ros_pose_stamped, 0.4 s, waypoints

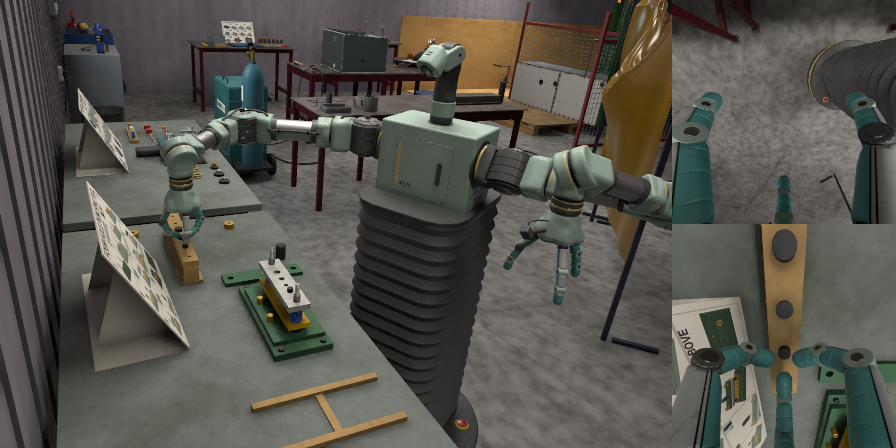R 509 -479 98, 0 0 -100, -50 87 1, 22, tips 0 -20 132, 16 9 133, -16 10 132. L 290 402 229, 0 0 -100, 0 -100 0, 142, tips 0 82 147, 71 -41 147, -71 -41 147. Base. Camera 1349 572 753, -76 -51 -41, -58 81 7
right_pose: {position: {x: 0.5089, y: -0.4793, z: 0.0978}, orientation: {x: 0.257, y: -0.966, z: -0.003, w: 0.002}}
right_gripper: {position: 0.0222}
right_thumb: {thumb_x: 0.0000, thumb_y: -0.0197, thumb_z: 0.1323}
right_index: {index_x: 0.0162, index_y: 0.0095, index_z: 0.1325}
right_middle: {middle_x: -0.0162, middle_y: 0.0097, middle_z: 0.1324}
left_pose: {position: {x: 0.2901, y: 0.4020, z: 0.2287}, orientation: {x: 1.000, y: 0.001, z: 0.001, w: 0.001}}
left_gripper: {position: 0.1421}
left_thumb: {thumb_x: 0.0000, thumb_y: 0.0820, thumb_z: 0.1466}
left_index: {index_x: 0.0711, index_y: -0.0410, index_z: 0.1465}
left_middle: {middle_x: -0.0711, middle_y: -0.0410, middle_z: 0.1465}
base: {forward: 0.0000, left: 0.0000, turn_left: 0.000}

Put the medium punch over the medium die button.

right_pose: {position: {x: 0.5096, y: -0.4790, z: 0.0691}, orientation: {x: 0.258, y: -0.966, z: -0.001, w: -0.001}}
right_gripper: {position: 0.0276}
right_thumb: {thumb_x: 0.0000, thumb_y: -0.0217, thumb_z: 0.1323}
right_index: {index_x: 0.0187, index_y: 0.0113, index_z: 0.1326}
right_middle: {middle_x: -0.0186, middle_y: 0.0115, middle_z: 0.1324}
left_pose: {position: {x: 0.2903, y: 0.4021, z: 0.2286}, orientation: {x: 1.000, y: 0.001, z: 0.000, w: 0.001}}
